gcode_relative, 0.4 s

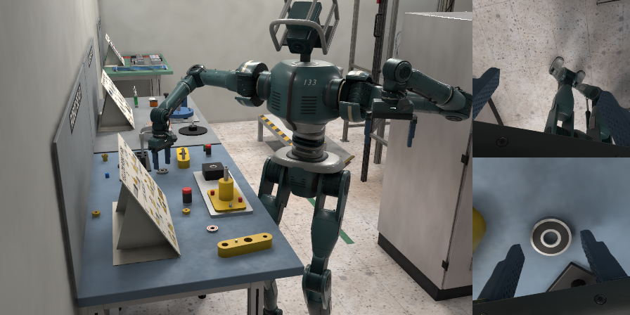R 247 -528 889, 0 0 -100, 100 0 0, 64. L 311 390 1168, 0 0 -100, 34 -94 0, 110. Base. Camera 1668 674 1608, -81 -48 -35, -51 86 0

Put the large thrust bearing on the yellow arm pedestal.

T1 G91 G1 X-0.8 Y0.0 Z-21.3
